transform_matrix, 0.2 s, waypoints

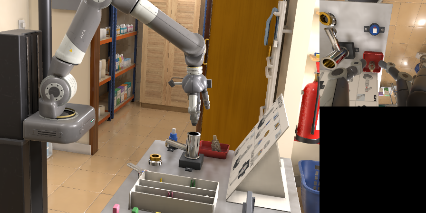R 585 94 140, 10 -1 -99, 9 100 0, 33, tips 0 -30 176, 30 124 157, 0 27 177, -30 125 157. Camera 648 -1448 604, -13 95 -27, 99 15 6
matrix: -0.990 0.094 0.105 0.585 0.094 0.996 -0.008 0.094 -0.105 0.002 -0.994 0.140; gripper: 0.033; thumb: 0.000 -0.030 0.176; index: 0.030 0.124 0.157; middle: 0.000 0.027 0.177; ring: -0.030 0.125 0.157

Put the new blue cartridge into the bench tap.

matrix: -0.994 0.103 0.042 0.536 0.103 0.995 -0.003 0.100 -0.042 0.001 -0.999 0.138; gripper: 0.035; index: 0.030 0.125 0.157; middle: 0.000 0.028 0.178
